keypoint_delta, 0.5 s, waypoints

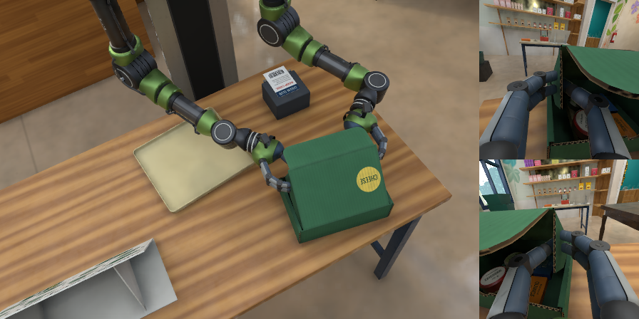R 29 1002 549, 47 2 -88, -88 -1 -47, 0, tips 0 -7 144, 12 8 146, -12 8 146. L 250 1005 616, 14 5 -99, -99 0 -14, 0, tips 0 6 144, 12 -9 146, -12 -9 144. Base. Camera 1141, -9 84 53, 99 10 0

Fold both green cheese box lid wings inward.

R497526507500497500500498500t500519489i500483493m500483492 L482531518521490501520490505t500485492i500522490m500510495 B500500500
